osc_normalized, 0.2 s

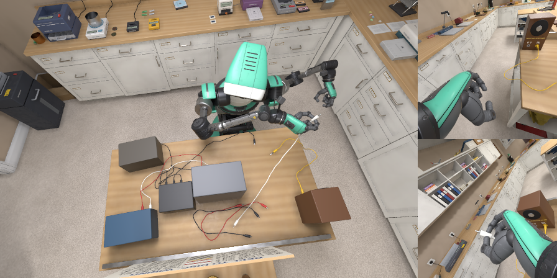R 477 237 394, -24 96 -13, 97 24 -1, 1, tips 18 35 106, 19 57 108, 7 45 63, -10 43 56, -22 42 51. L 252 453 147, 27 -39 -88, -82 -57 0, 15, tips 17 -26 106, 17 -68 108, 6 -43 74, -10 -40 66, -21 -39 60. Base. Camera 852 -229 1110, -43 0 -90, 10 99 -5

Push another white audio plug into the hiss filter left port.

[-0.188, 0.016, 0.077, 0.040, 0.017, 0.053, 1.00, 0.000, 0.000, 0.000, 0.000, 0.000, 0.000, 0.000, 0.000, 0.000, 0.000, 0.000, 0.000, 0.000, 0.000, 0.000, 0.000, 0.000, 0.000, 0.000, 0.000, 0.000, 0.69, 0.000, 0.000, 0.000, 0.000, 0.000, 0.000, 0.000, 0.000, 0.000, 0.000, 0.000, 0.000, 0.000, 0.000, 0.000, 0.000, 0.000, 0.000]
